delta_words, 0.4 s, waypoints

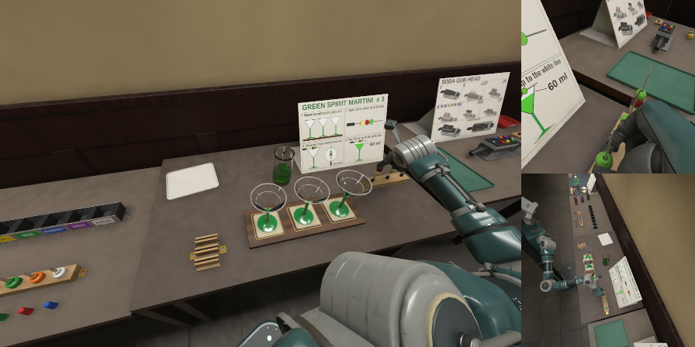R 466 478 512, -16 90 40, 93 0 38, 5, tips 16 33 124, 15 60 125, 7 45 62, -10 43 56, -22 42 51. Base. Head -38 46. Camera 1419, 0 72 70, 100 0 0

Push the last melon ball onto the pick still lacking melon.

R up 2 tipnear 1 ccw 1 close 1t500499500i501501500m500500500r500499500l501499500 B500500500 E501500
